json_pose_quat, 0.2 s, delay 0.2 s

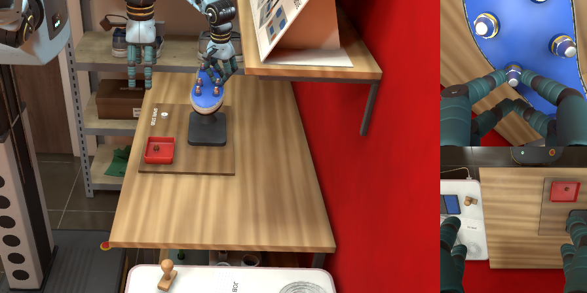R 359 -200 418, 0 0 -100, 0 100 0, 112, tips 19 -66 131, 19 66 131, -19 66 131, -19 -66 131. L 561 140 235, 6 8 -100, -83 55 0, 12, tips 19 13 131, 19 -14 131, -19 -7 128, -19 5 128. Base. Camera 496 -1264 940, 4 82 -57, 100 -2 5
{"right": {"position": [0.359, -0.200, 0.418], "rotation": [0.001, 0.000, -1.000, -0.001], "gripper": 0.112, "thumb": [0.019, -0.066, 0.131], "index": [0.019, 0.066, 0.131], "middle": [-0.019, 0.066, 0.131], "ring": [-0.019, -0.066, 0.131]}, "left": {"position": [0.561, 0.140, 0.235], "rotation": [0.044, -0.472, 0.880, 0.022], "gripper": 0.012, "thumb": [0.019, 0.013, 0.131], "index": [0.019, -0.014, 0.131], "middle": [-0.019, -0.007, 0.128], "ring": [-0.019, 0.005, 0.128]}, "base": [0.000, 0.000, 0.000]}

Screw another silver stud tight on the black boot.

{"right": {"rotation": [0.000, 0.000, -1.000, -0.001]}, "left": {"position": [0.548, 0.143, 0.248], "rotation": [0.033, -0.753, 0.656, 0.037], "gripper": 0.019, "thumb": [0.019, 0.018, 0.131], "index": [0.019, -0.019, 0.131], "middle": [-0.019, -0.012, 0.128], "ring": [-0.019, 0.010, 0.128]}}
